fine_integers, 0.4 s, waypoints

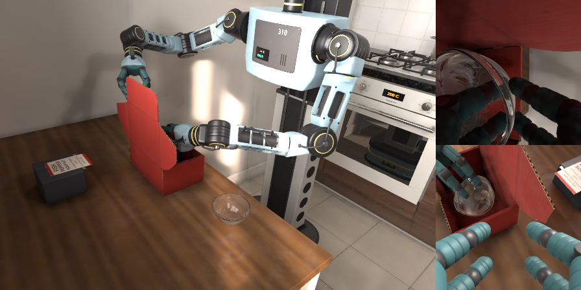R 511 -251 213, 32 63 -71, 89 -46 0, 31, tips 19 -23 132, 19 24 131, -19 24 131, -19 -24 131. L 510 -77 108, 35 -86 -37, 1 -39 92, 0, tips 19 7 130, 19 -7 129, -19 -6 130, -19 8 130. Base. Camera 949 720 588, -57 -67 -48, -78 62 6
51146,-25112,21321,-22098,-13401,-9122,3086,1859,-2349,13153,1857,2357,13147,-1857,2357,13147,-1857,-2356,13146,51022,-7663,10841,19535,2365,3469,0,1932,694,12968,1857,-718,12931,-1857,-557,13022,-1857,829,13036,0,0,0

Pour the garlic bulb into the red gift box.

51142,-25100,21328,-22104,-13407,-9120,3115,1859,-2356,13070,1857,2350,13153,-1857,2350,13153,-1857,-2350,13151,50807,-8012,12491,20731,1243,3494,46,1885,-1112,12023,1857,2212,10882,-1857,2579,10755,-1857,-2362,10843,-12,8,3
